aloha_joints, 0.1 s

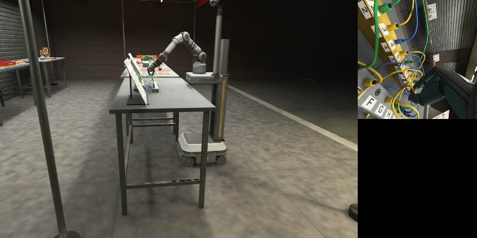R joints -24 42 12 89 -72 65 77, 539 131 944, -5 -56 -83, 97 -22 9, 3, tips 12 27 105, 14 49 106, 5 38 53. Torso joints 576. Base. Camera 610 2263 1203, -15 -94 -31, -99 15 2
[-0.410, 0.730, 0.217, 1.554, -1.254, 1.131, 1.351, 0.04, 0.012, 0.027, 0.105, 0.014, 0.049, 0.106, 0.005, 0.038, 0.053, 0.576, 0.000, 0.000, 0.000]

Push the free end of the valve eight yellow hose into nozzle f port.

[-0.430, 0.661, 0.194, 1.588, -1.225, 1.159, 1.619, 0.00, 0.014, 0.039, 0.102, 0.016, 0.037, 0.102, 0.005, 0.038, 0.053, 0.576, 0.000, 0.000, 0.000]
